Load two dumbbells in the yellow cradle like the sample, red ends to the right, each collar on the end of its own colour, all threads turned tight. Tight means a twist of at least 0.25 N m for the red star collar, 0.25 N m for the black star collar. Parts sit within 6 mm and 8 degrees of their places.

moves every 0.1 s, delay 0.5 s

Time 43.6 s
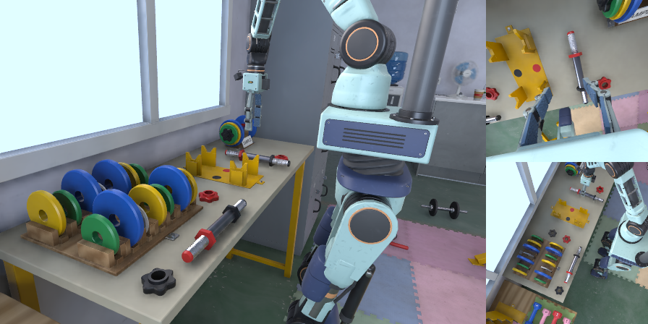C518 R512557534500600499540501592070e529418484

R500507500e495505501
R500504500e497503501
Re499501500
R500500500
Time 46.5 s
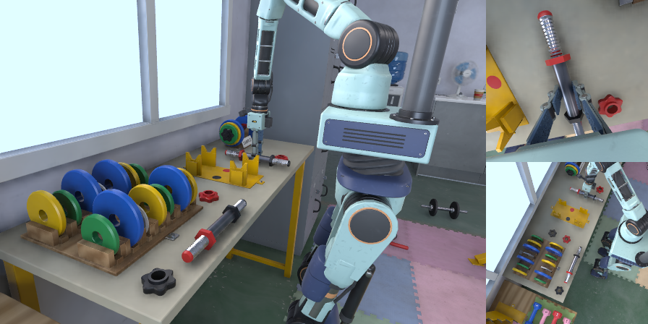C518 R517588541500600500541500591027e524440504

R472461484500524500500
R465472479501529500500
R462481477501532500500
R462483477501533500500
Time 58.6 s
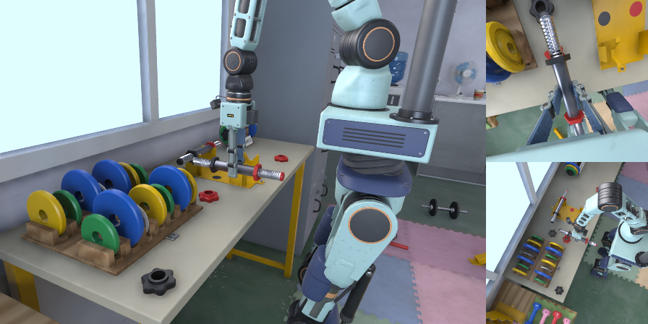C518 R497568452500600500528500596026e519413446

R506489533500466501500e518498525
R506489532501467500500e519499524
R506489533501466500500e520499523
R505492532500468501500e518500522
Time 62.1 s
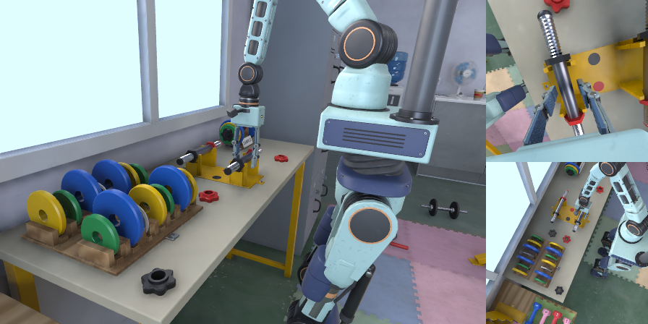C518 R504577494499600498409500540050e526422487

R483467475500500500518
R475480465
R471491459500500499518
R469497458
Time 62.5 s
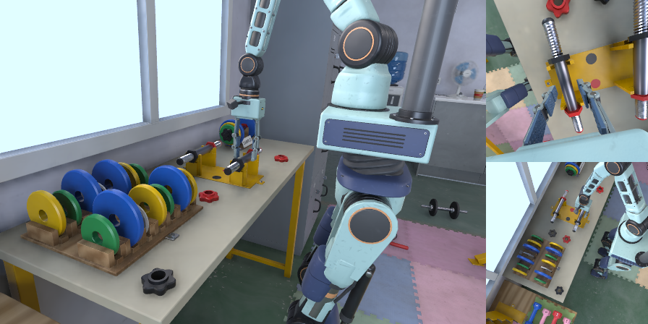C518 R504566493499600499408499540052e534414482

R469498456500500500519
R469498457
R470497458500500500519e483504477
R469497457e483506477
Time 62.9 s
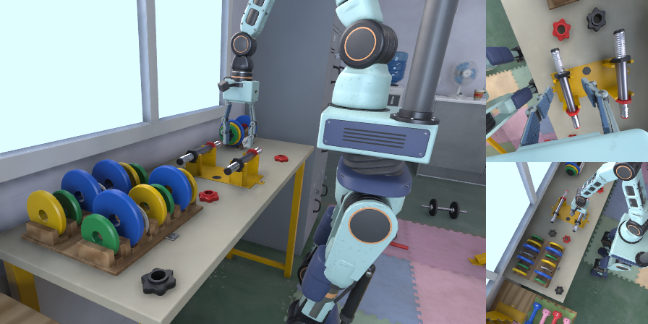C518 R494556480499600499408499540076e534409471

R469498456499500500519e484507478
R470498457e484508480
R469497458500500501518
R469497458
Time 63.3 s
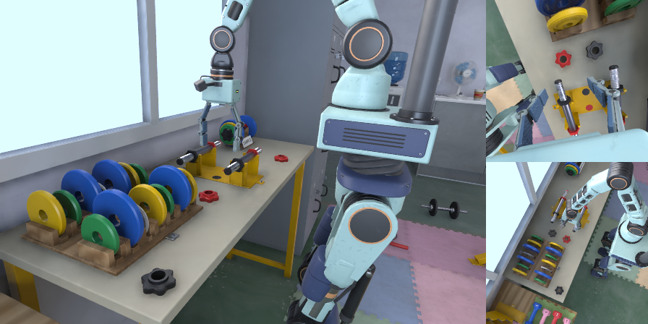C518 R481555461500600500408500540100e526410461

R470499458500500500513
R475508465
R482516475
R490517487
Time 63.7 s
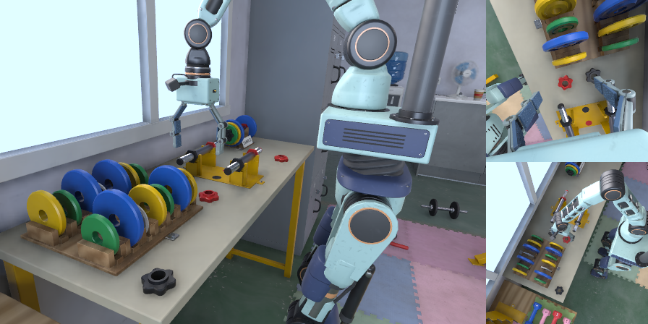C518 R468554442500600500409500540125e519414451

R497512495
R500508500
R500504501
hold
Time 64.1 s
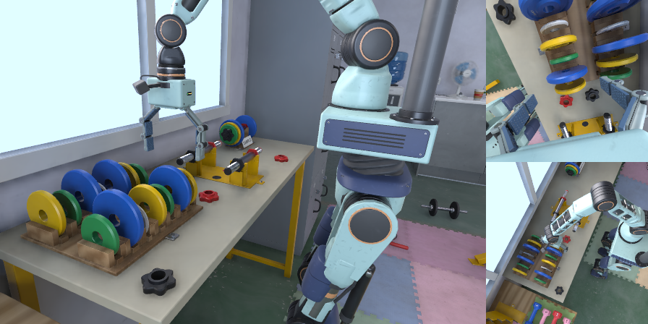C518 R457557427501600500409501541138e511420443

hold
hold
hold
hold
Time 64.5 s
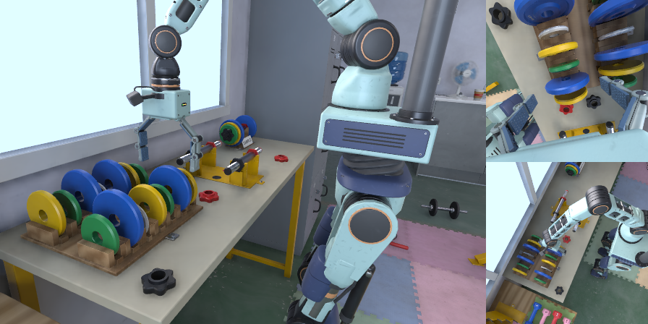C518 R456561426500600500409500540138e508423442

R501505500
R501511500
R501520500500499500500
R500527500
R500531500
R500530499
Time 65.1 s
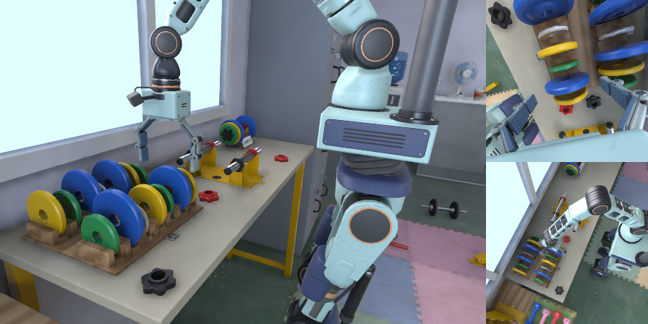C518 R456562426500600500409500540138e508423443

R500522499
R500513500
R500506501
hold
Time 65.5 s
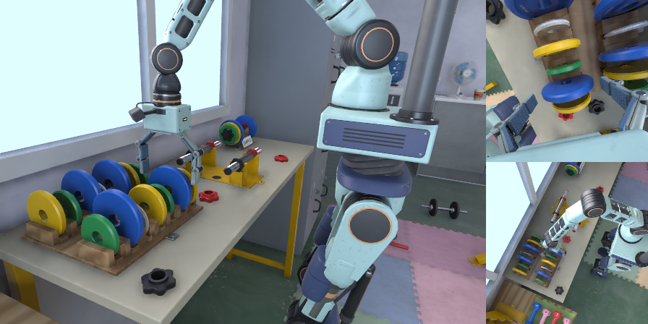C518 R456573426500600500408500540138e502430441

hold
R501499500500500500473
hold
R500500500
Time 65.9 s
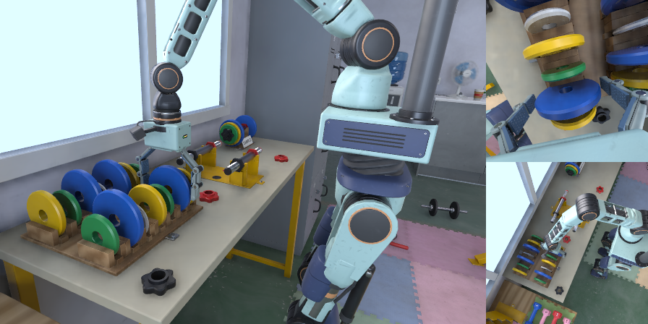C518 R456579426500600500408500540138e499434441

hold
hold
hold
hold
hold
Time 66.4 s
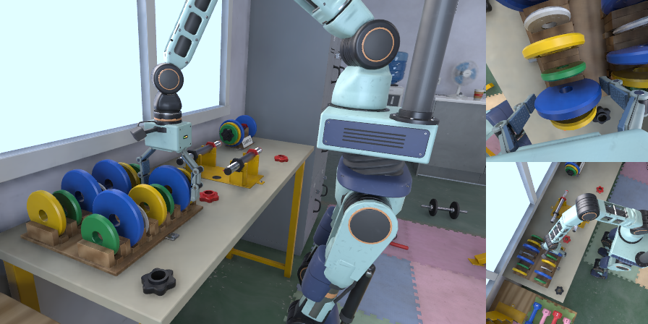C518 R456579426500600500408500540126e499434441

R500498500
R500495500
R500489500
R500481499
R499467499
R499451501
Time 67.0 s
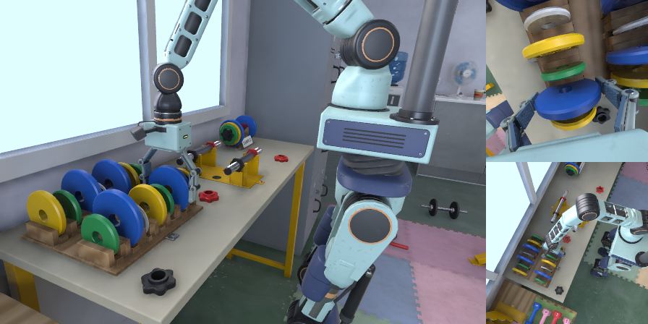C518 R456579426500600500408500540123e499434441

R498443504
R498444510
R496460525
R493478541
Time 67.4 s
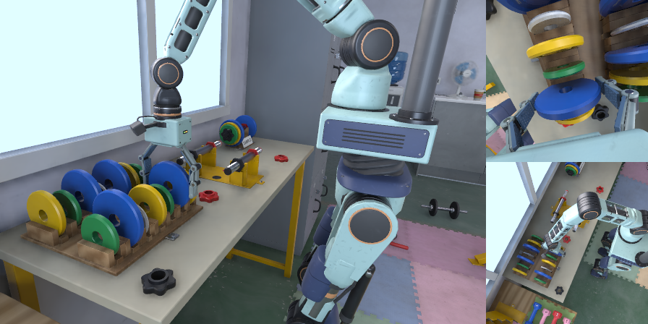C518 R456573426500600500408500540123e502429441

R492500549
R492515549
R493523548
R493523547
